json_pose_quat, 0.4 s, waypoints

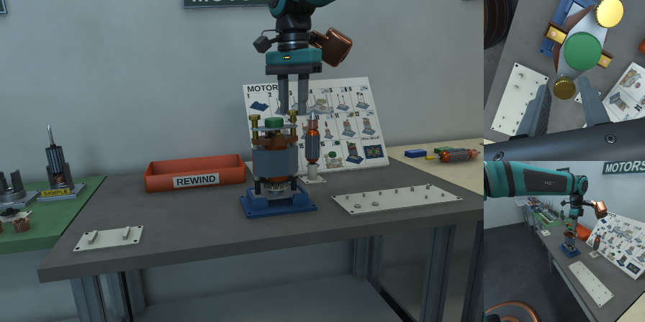R 677 -41 224, 0 0 -100, 93 38 1, 33. Base. Camera 110 379 313, 86 -43 -28, -47 -88 -6
{"arm": {"position": [0.677, -0.041, 0.224], "rotation": [0.000, 0.559, 0.829, 0.003], "gripper": 0.033}, "base": [0.000, 0.000, 0.000]}

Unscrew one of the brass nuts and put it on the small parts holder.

{"arm": {"rotation": [-0.001, 0.847, 0.531, 0.001], "gripper": 0.012}}
